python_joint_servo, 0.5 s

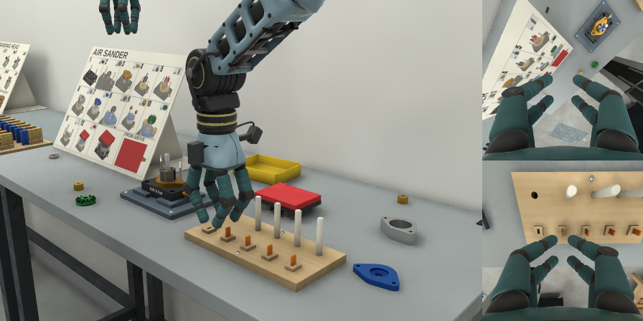R joints 69 63 -126 126 -137 57 -9, 257 -234 945, 0 0 -100, 1 -100 0, 14, tips 19 -15 131, 19 15 131, -19 15 131, -19 -15 131. L joints 103 60 -101 129 -85 86 -72, 372 190 1212, 0 0 -100, -76 -65 0, 28, tips 18 22 131, 19 -22 131, -19 -22 131, -19 22 131. Torso joints 931. Base. Camera -238 -785 1258, 67 68 -29, 71 -70 -1
right.servo_j([1.205, 1.094, -2.199, 2.202, -2.392, 0.989, -0.153])
right.gripper.move(0.014)
right.move_thumb(0.019, -0.015, 0.131)
right.move_index(0.019, 0.015, 0.131)
right.move_middle(-0.019, 0.015, 0.131)
right.move_ring(-0.019, -0.015, 0.131)
left.servo_j([1.796, 1.052, -1.760, 2.248, -1.485, 1.506, -1.258])
left.gripper.move(0.028)
left.move_thumb(0.018, 0.022, 0.131)
left.move_index(0.019, -0.022, 0.131)
left.move_middle(-0.019, -0.022, 0.131)
left.move_ring(-0.019, 0.022, 0.131)
torso.move(0.931)
base.move(0.000, 0.000, 0.000)

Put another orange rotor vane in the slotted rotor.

right.servo_j([1.158, 1.038, -2.209, 2.111, -2.409, 0.925, -0.198])
right.move_thumb(0.019, -0.014, 0.131)
left.move_thumb(0.019, 0.022, 0.130)
left.move_middle(-0.019, -0.023, 0.131)
left.move_ring(-0.019, 0.023, 0.131)
